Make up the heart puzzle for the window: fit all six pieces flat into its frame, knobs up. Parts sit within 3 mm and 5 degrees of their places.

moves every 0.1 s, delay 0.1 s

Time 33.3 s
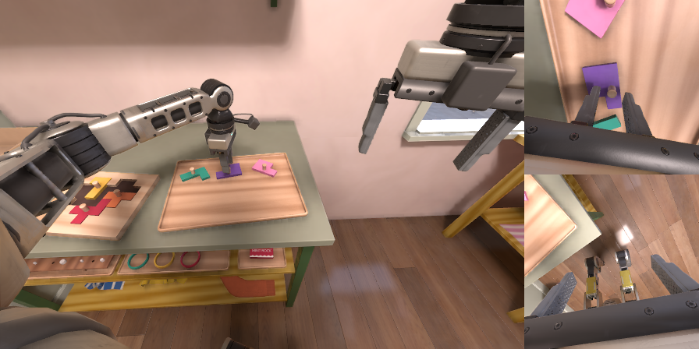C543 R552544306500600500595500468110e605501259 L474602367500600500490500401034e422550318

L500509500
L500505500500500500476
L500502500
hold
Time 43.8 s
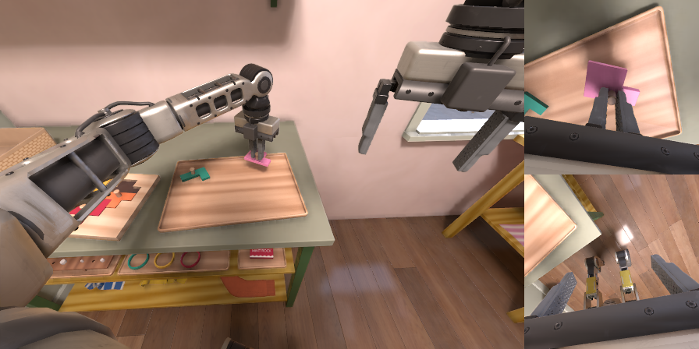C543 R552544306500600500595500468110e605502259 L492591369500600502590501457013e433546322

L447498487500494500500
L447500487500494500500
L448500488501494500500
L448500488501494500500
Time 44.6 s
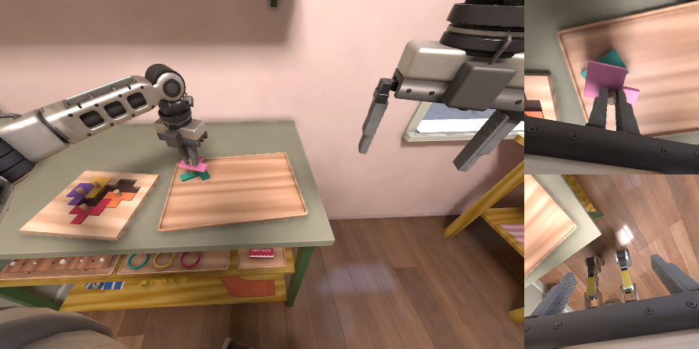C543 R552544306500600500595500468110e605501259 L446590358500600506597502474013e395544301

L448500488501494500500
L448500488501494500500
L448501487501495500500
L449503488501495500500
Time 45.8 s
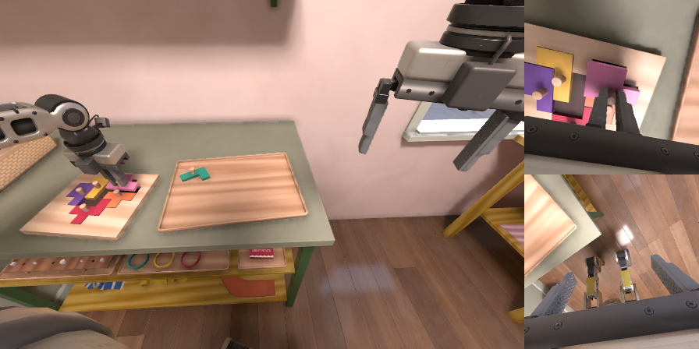C543 R552544306500600500595500468110e605501259 L402600348498599511600503492013e378532276

hold
L501503500
L501506501
L500506501
hold
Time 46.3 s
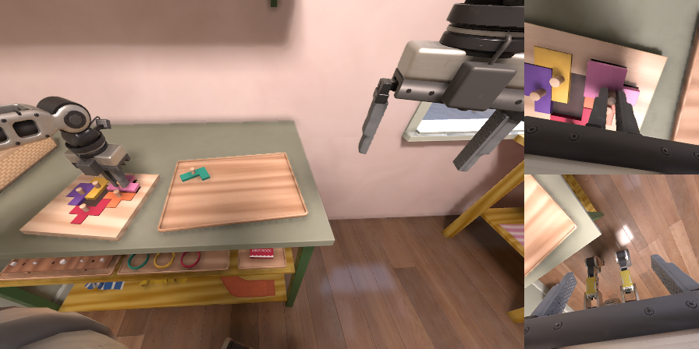C543 R552544306500600500595500468110e605501259 L402601348498599510600503492013e379533276

L501501499
L502501498500500499500
L501502499496500499500
L501504500493500499500
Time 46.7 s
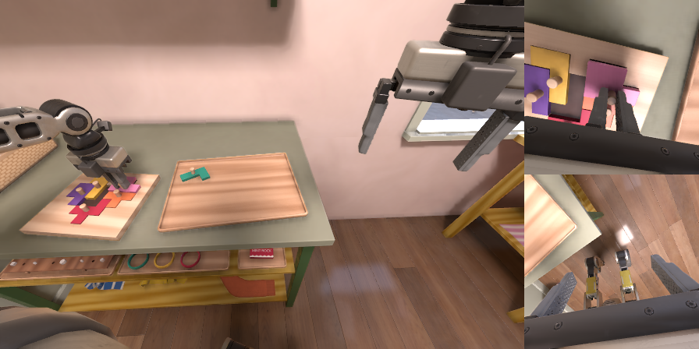C543 R552544306500600500595500468110e605501259 L403602348499599510600502492013e379533277

L501506501493500499500
L500505501495500499500
L500503501497500499500
hold
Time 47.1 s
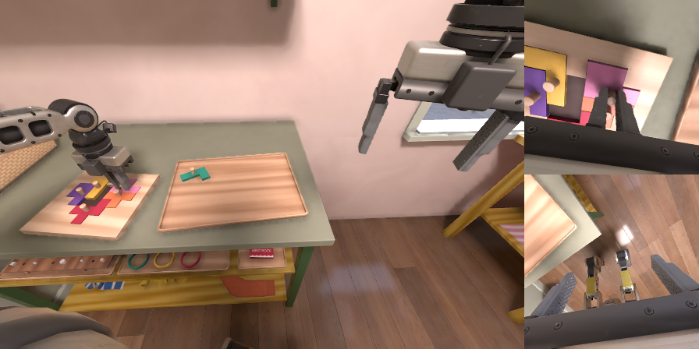C543 R552544306500600500595500468110e605501259 L403604348500600501600500491013e380536281

hold
L500501500500500500514
hold
L500501500
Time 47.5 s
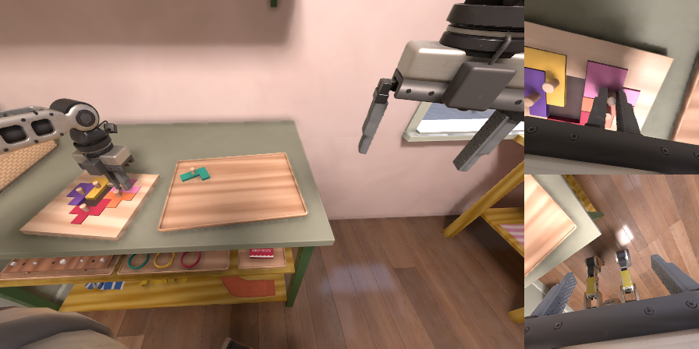C543 R552544306500600500595500468110e605501259 L403604348500600500600500491027e381536281

hold
L500499500
L500491500
L501482501
L510477505
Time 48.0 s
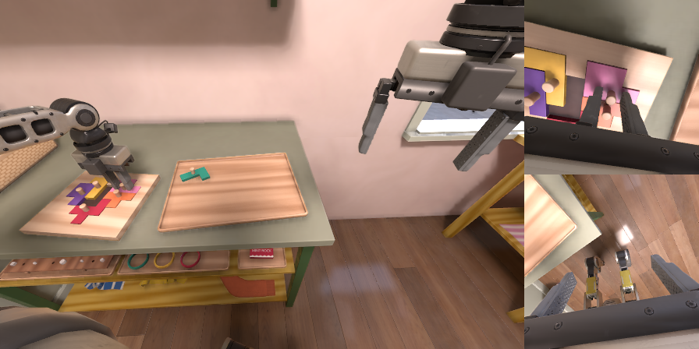C543 R552544306500600500595500468110e605501259 L403602348500600500600500491027e380536281

L521476509
L535483514
L544492518500501500507e518512531
L549498521e522511533
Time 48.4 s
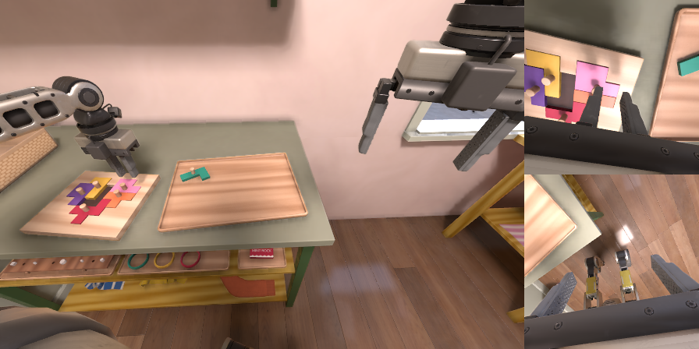C543 R552544306500600500595500468110e605501259 L414593353500600500600500491028e385539289

L549499521
L547501519
L544502518
L537505515500501500500
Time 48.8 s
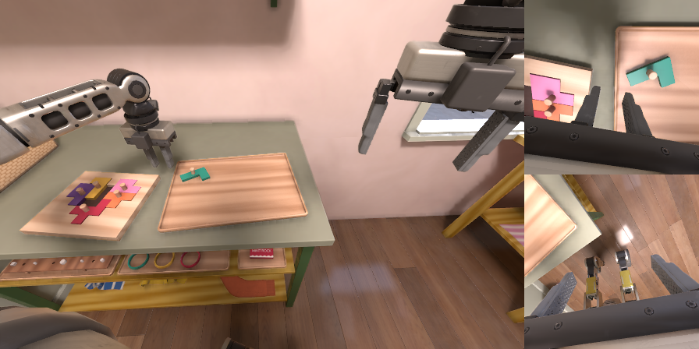C543 R552544306500600500595500468110e605501259 L435593362500600500600500491034e397544303

L529507512
L518510508
L509510504
L503507501
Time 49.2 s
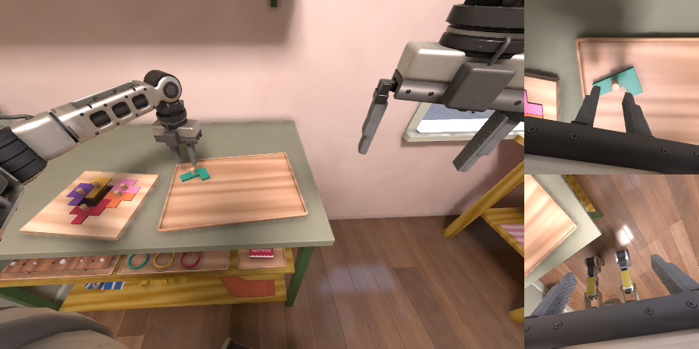C543 R552544306500600500595500468110e605501259 L446597366500600500599500490034e404547308

hold
hold
hold
L500507500
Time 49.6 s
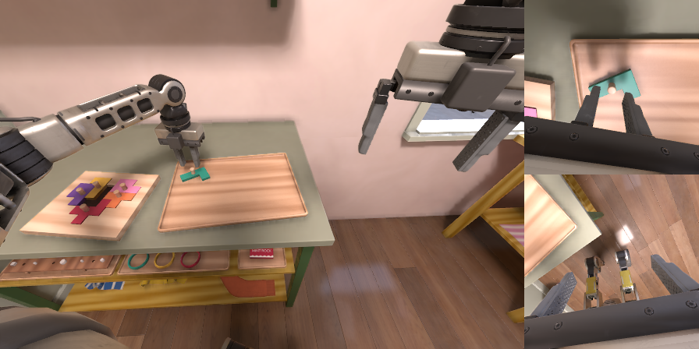C543 R552544306500600500595500468110e605501259 L446598366500600500599500490034e404547308

L500514500
L500516500
L500514500
L501509500
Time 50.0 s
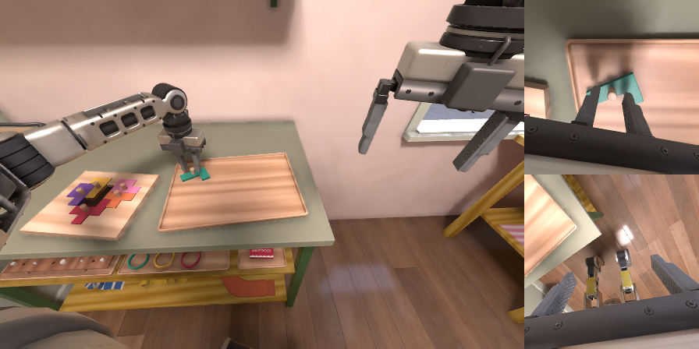C543 R552544306500600500595500468110e605501259 L446604366500600500599500490034e404549308

L501505500500500500476
L500502500
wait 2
L499500500
L499494500
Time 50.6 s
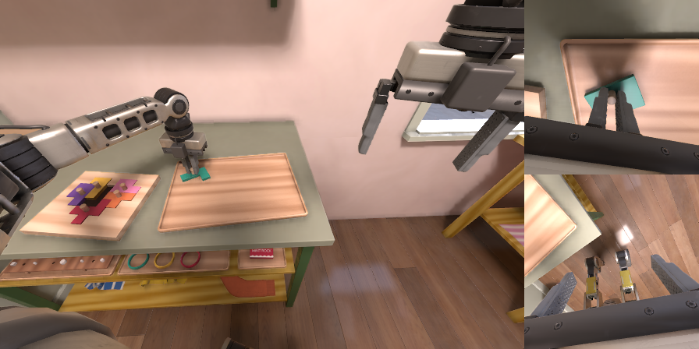C543 R552544306500600500595500468110e605501259 L447605366500600500599500490013e404550308

L499486500500501500500
L497478499501509500500
L493474497501518501500
L483475493500526501500
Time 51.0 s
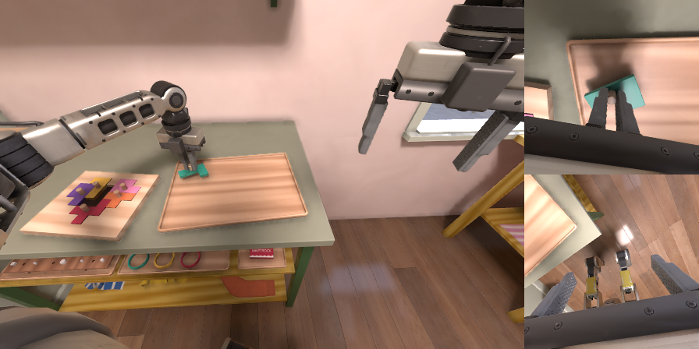C543 R552544306500600500595500468110e605501259 L445598366500600501598500481013e402547307

L474479489500532501500
L467487487500535501500
L464494485500536501500
L464499485500536501500
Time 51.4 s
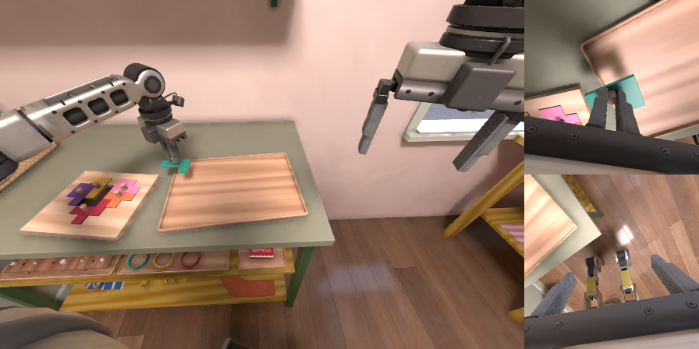C543 R552544306500600500595500468110e605501259 L433590361499600502578502437013e393543299

L464500485500535501500
L463500485500535502500
L463500485500536502500
L464500485499536502500
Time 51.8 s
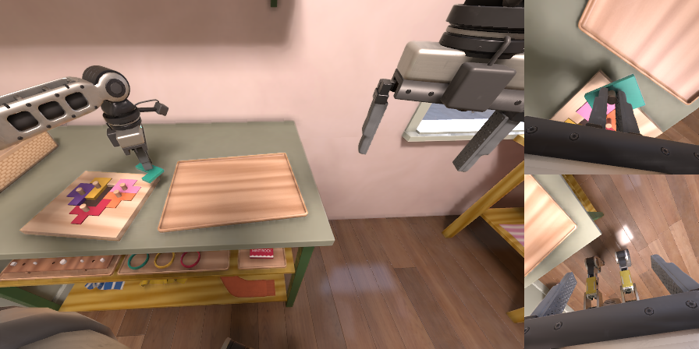C543 R552544306500600500595500468110e605501259 L417590355498600503535504406013e384538288

L464500485499535502500
L463501485499535502500
L463502485500536502500
L466506486500536502500
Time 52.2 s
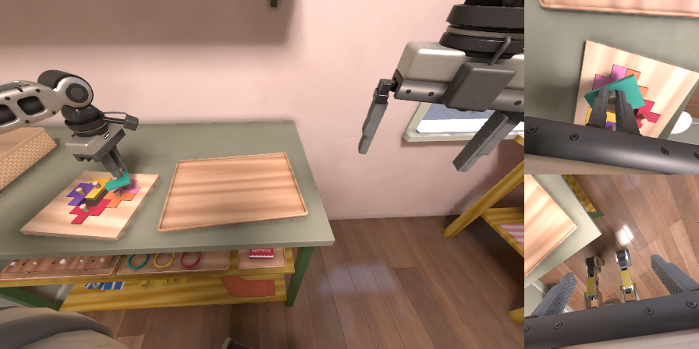C543 R552544306500600500595500468110e605501259 L401591348496600503482503402013e379532277

L470510487499535502500
L478515491499530502500
L485517495500523502500e497500494
L493515497500513502500
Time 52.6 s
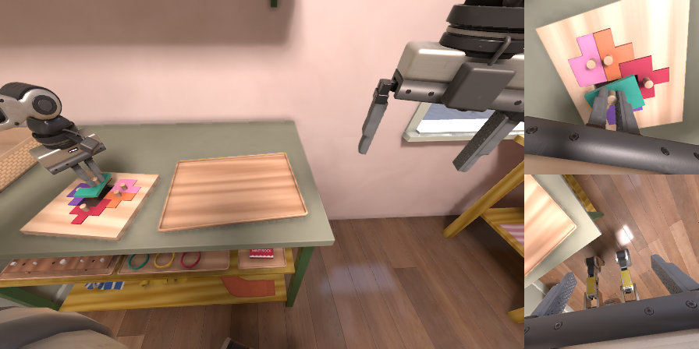C543 R552544306500600500595500468110e605502259 L390596343496600504439501421013e377530271

L497510499501504501500
L499506499
L500502500
hold
